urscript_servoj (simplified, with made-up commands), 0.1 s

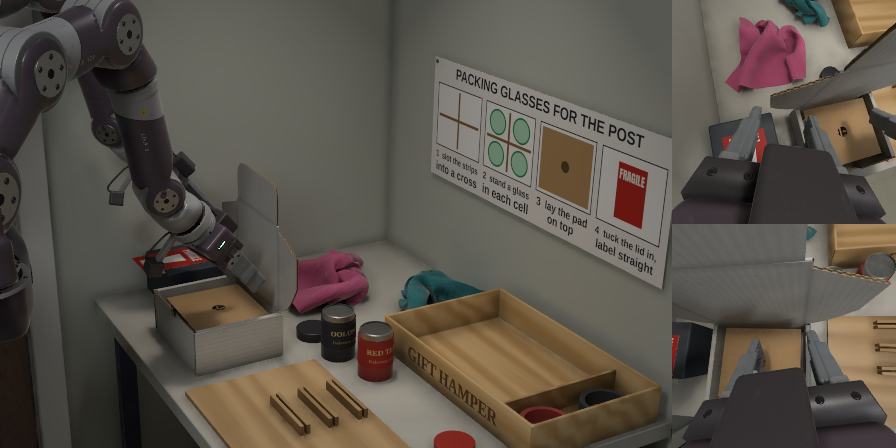R joints -36 43 29 91 40 -25 -16, 511 59 140, 63 11 -77, 16 -99 -1, 57. L joints 19 29 42 91 -64 -29 26, 532 248 169, 59 -26 -76, -39 -92 0, 57. Torso joints 856. Base. Camera -139 -1389 838, 46 81 -36, 87 -49 1
right: servoj([-0.6223, 0.7467, 0.5086, 1.5932, 0.6997, -0.4443, -0.2841])
right: rq_move(99)
left: servoj([0.3288, 0.5083, 0.7319, 1.5816, -1.1105, -0.5088, 0.4538])
left: rq_move(100)
set_torso([0.856])
set_base([0.000, 0.000, 0.0000])

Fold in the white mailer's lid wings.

right: servoj([-0.4969, 0.5956, 0.6066, 1.6603, 0.3594, -0.4246, -0.1426])
left: servoj([0.3293, 0.5105, 0.7304, 1.5799, -1.1116, -0.5077, 0.4554])
